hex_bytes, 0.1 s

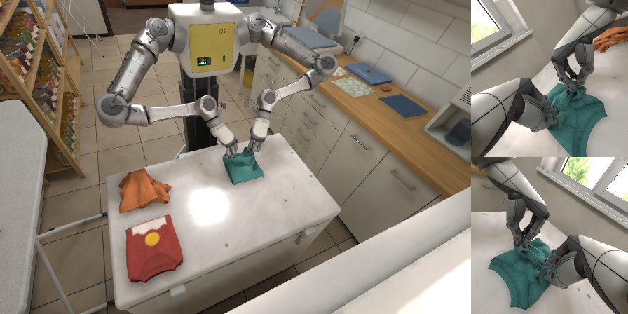R 38 736 685, 14 99 0, 67 -9 -74, 0, tips 19 51 132, 27 61 137, 7 60 137, -11 52 131. L 135 735 714, -12 99 -8, 12 9 99, 0, tips 17 -43 135, 26 -56 136, 6 -52 136, -11 -51 131. Base. Camera 829, 6 74 66, 100 -9 0

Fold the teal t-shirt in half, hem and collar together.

8107EA8127947FE812FEA80080080080080080080080080080080080080781D81684F7EB7EEFFF800800800800800800800800800800800800800800800
